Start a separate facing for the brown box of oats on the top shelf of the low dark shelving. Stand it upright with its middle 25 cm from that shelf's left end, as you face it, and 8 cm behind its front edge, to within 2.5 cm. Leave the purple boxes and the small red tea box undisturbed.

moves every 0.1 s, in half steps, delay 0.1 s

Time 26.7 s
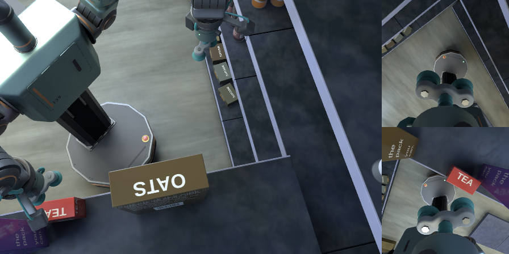C571 R428654270500600500439500420040e361624288 L511653354500600500440500420040e461625410

hold
Le488494498
L500500500e471488494
Le461486493
Le461486493
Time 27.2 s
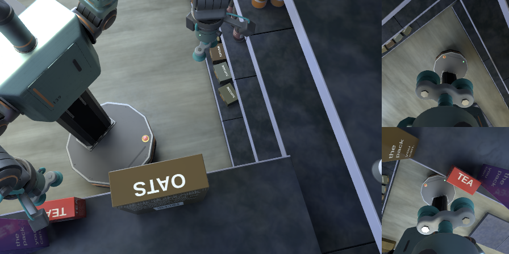C571 R429654270500600500439500420040e361625288 L511653354500600500440500420040e456623409

Le463488491
L502500500e467490489
Le471494488
hold
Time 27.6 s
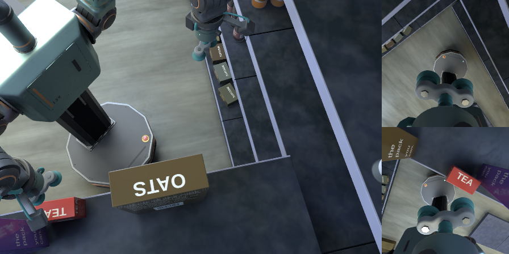C571 R428654270500600500439500420040e361624288 L511653354499600500440499420040e451622407

L500500500500500498500e480496487
Le478496483
Le483500479
L498500500501504496500
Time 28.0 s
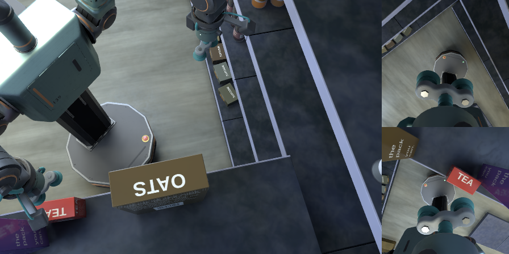C571 R428654270500600500439500420040e361624288 L511653354500600499440499420040e446621404

L498500498499508490500
L497500495498512486500
L495498491496514485500
L493498489496514485500
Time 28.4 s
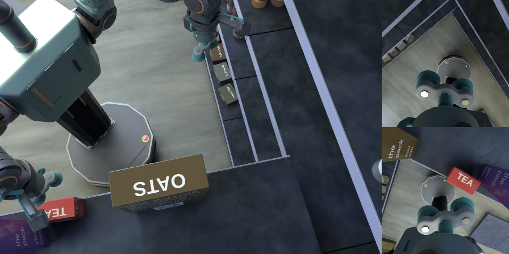C571 R429654270500600500439500420040e361625288 L510653353508600498434504425040e441620404

L494498485496514483500
L494498485496514483500e487498494
L492498487496516483500e498500498
L485500478495526475500e510498514
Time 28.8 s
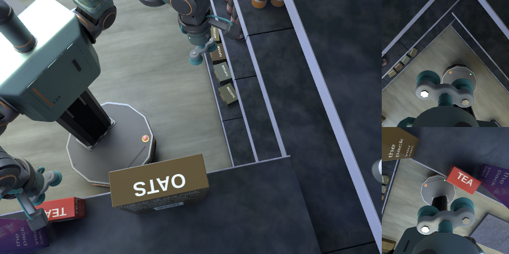C571 R428654270500600500439500420040e361624288 L509653349520598493427510432040e438619404

L480498467493534465500e521496535
L477496460492538458500e531498553
L476494458492540456500e534500557
L476492456490540456500e535502555
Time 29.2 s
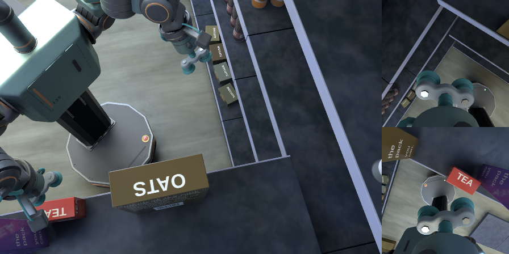C571 R428654270500600500439500420040e361625288 L505652342540590481418526450040e442619411

L476494452490540456500e541506550
L475494448490542456500e549512541
L477494448490542456500e556518532
L477494448488542458500e561524525
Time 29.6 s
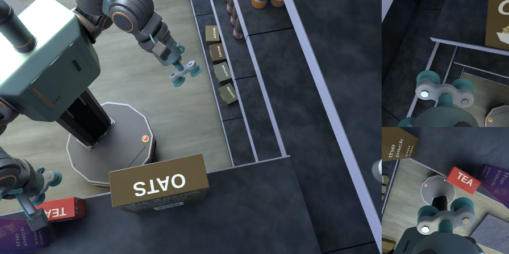C571 R428654270500600500439500420040e361624288 L499651330559569458420554475040e454621423

L477494450488542458500e566528517
L477494450488542456500e555524514
L477494448488542456500e545522510
L473496448490540456500e550528505
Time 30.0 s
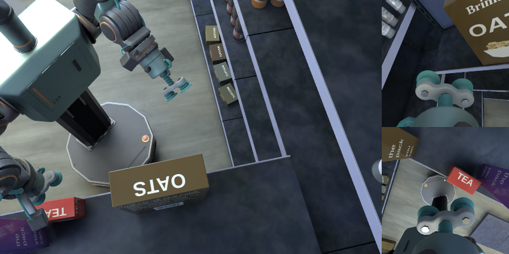C571 R429654270500600500439500420040e361624288 L495650319561544434436577493040e465626426

L473496448490540456500e548530501
L475494446490542456500
L475494444488542456500
L475496444488542458500
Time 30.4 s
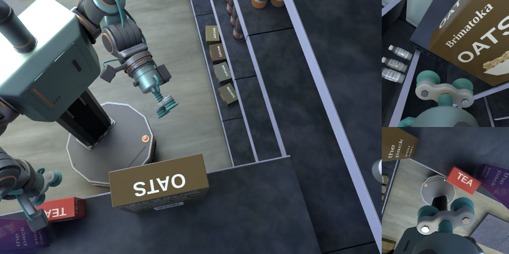C571 R428654270500600500439500420040e361625288 L489649308549521415464593502040e474632426

L476496442490542458500
L478496442491538460500
L481498445491534464500
L486498454493526475500
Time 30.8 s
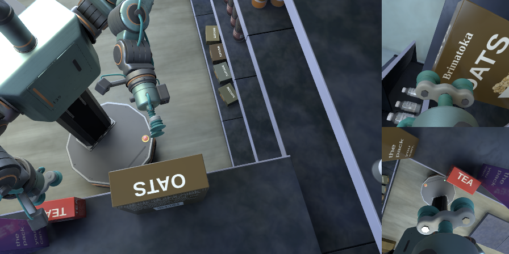C571 R429654270500600500439500420040e361625288 L484648296528503404492600501040e483638422

L493498467496516483500
L497500481497508492500
L499500496498504498500
hold
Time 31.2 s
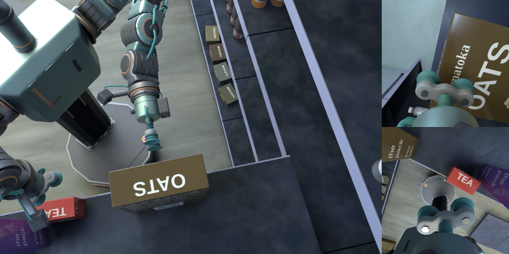C571 R428654270500600500439500420040e361625288 L483648291520500402500600500040e485641419

L500500502
L500500498
L502500488
L503502478500500500460
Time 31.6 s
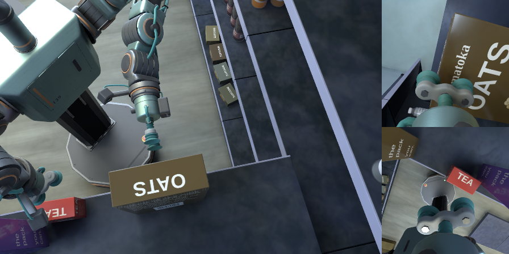C571 R429654270500600500439500420040e361625288 L483648290520500402500600500040e485641418

L504502468
L505500462
L507498467
L506500475
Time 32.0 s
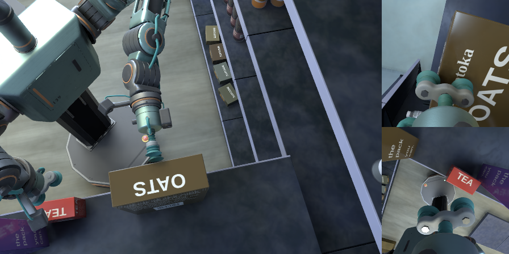C571 R428654270500600500439500420040e361625288 L485648283520500402500600500000e484641412

L504500482
L501500490
L501502492
L501502494498500500500
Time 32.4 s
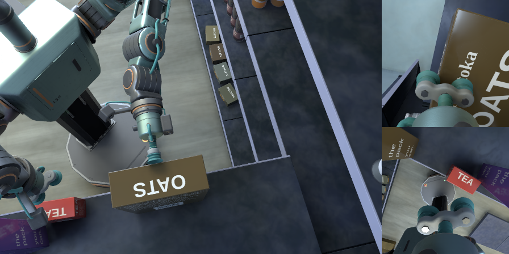C571 R428653270500600500439500420040e361625288 L485647281520501402500600501000e483641409

hold
hold
L505490497
L515476496
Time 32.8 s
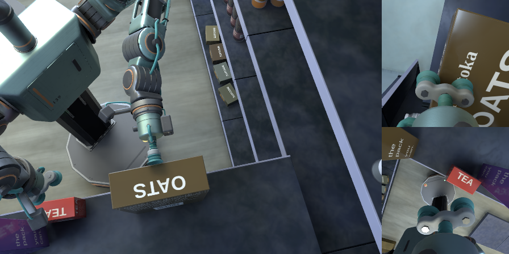C571 R428654270500600500439500420040e361625288 L486647280520502402500600502000e483641409

L544462492
L574460490
L594474489
L601492488492498499500
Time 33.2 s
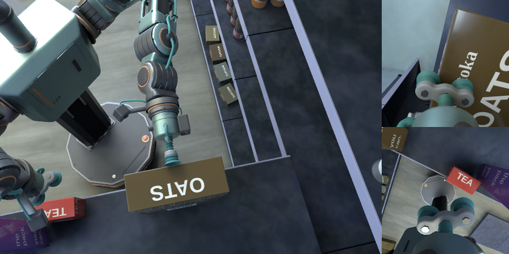C571 R428654270500600500439500420040e361625288 L499640278520502402500600502000e485642408

L594506489e533538482
L578510489e529536484
L549512493e520526489
L523510497e513518494
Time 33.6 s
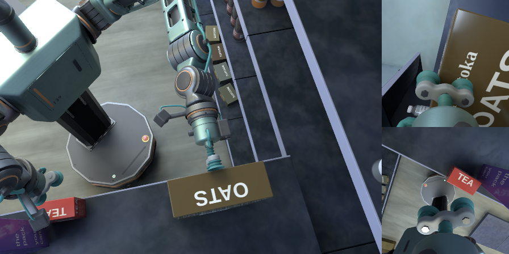C571 R429654270500600500439500420040e361624288 L517643276520501402500600501000e490649404

L506506501e508512499
Le506506501
L498496500494500499500
hold
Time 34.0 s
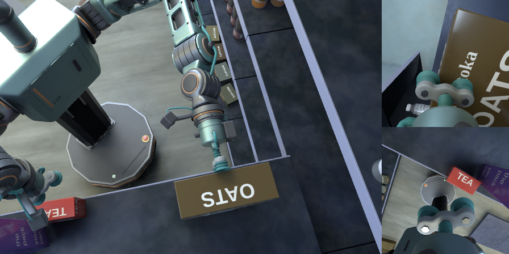C571 R428654270500600500439500420040e361625288 L518644276521501402500600501000e490650404

L498500500
L498506500
L498512500
L498514500
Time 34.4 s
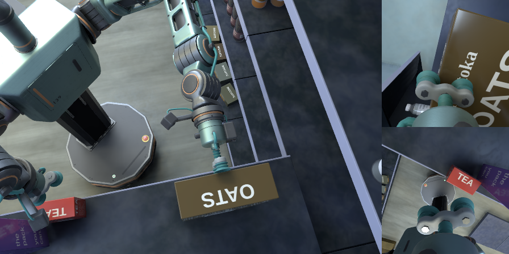C571 R429654270500600500439500420040e361624288 L518646276521501402500600501000e491650404

L498512500494500499500
L500508500
L498504500
L500504500
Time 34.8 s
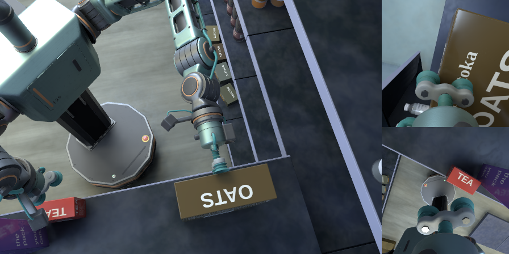C571 R428654270500600500439500420040e361624288 L517647277521500402500600500000e492651405

L500504498496500499500
hold
hold
L503504496500500500530
hold
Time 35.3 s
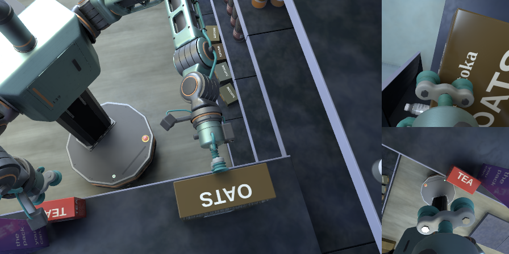C571 R428654270500600500439500420040e361624288 L517648277521500402500600500000e492651405

hold
hold
hold
hold
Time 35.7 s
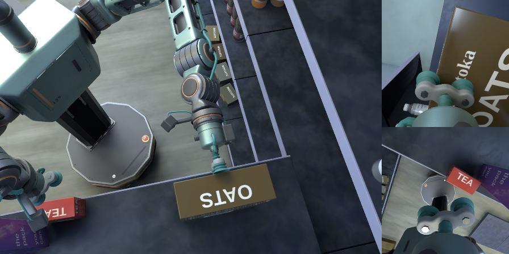C571 R429654270500600500439500420040e361624288 L518648276521500402500600500040e492651404

L497498508500498500500
L496498518500494500500
L489496537500488500500
L478496559500480500500e489472553
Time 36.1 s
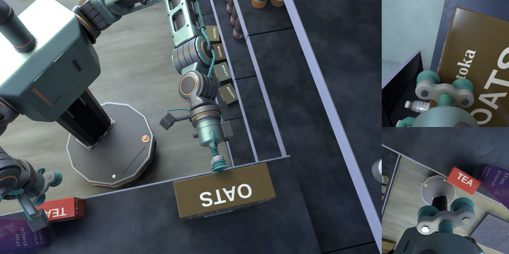C571 R429654269500600500439500420040e361624288 L517648280525500403500600500040e491649408

L469492574500474500500e481466562
L465490578500472500500e472462557
L464490572500472500500e467462546
L467492562502476500500e467466536
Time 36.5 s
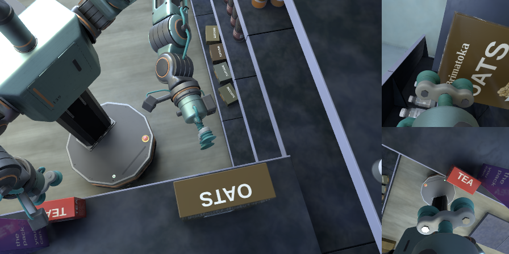C571 R428653270500600500439500420040e361625288 L510647296543499410500600499040e486642421

L476494545502480500500e470472524
L486496530500486500500
L494498517500492500500
L497498508
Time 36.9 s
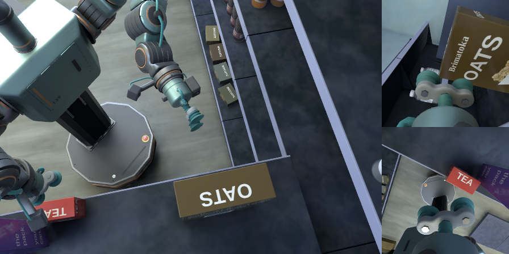C571 R428654270500600500439500420040e361625288 L506646303552499415500600499040e482638425

hold
hold
hold
hold
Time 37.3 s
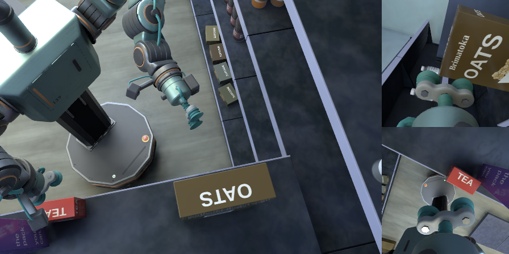C571 R428654270500600500439500420040e361625288 L506646303553500415500600500040e481637424

hold
hold
hold
hold
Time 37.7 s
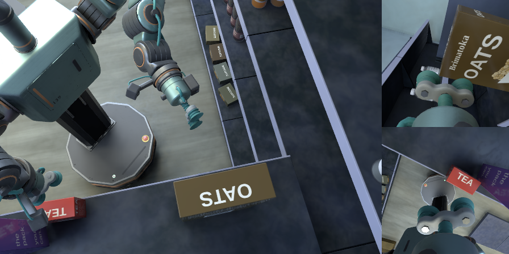C571 R428654270500600500439500420040e361625288 L506646303553500415500600500040e481637424

done
